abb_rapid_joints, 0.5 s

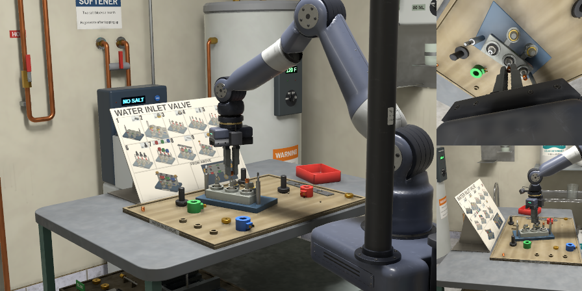R joints -23 40 78 0 62 28, 515 195 108, 0 0 -100, -9 -100 0, 10. Torso joints 544. Base. Camera -988 910 501, 90 -40 -19, -41 -91 -2
MoveAbsJ [-23.0,40.1,77.9,0.4,62.0,27.8], vmax, fine, tool0;
g_MoveTo 9.9;
Set_torso [543.6];
Set_base [0.0,0.0,0.0];

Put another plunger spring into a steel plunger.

MoveAbsJ [-23.1,40.4,78.3,0.0,61.2,28.1], vmax, fine, tool0;
g_MoveTo 7.7;
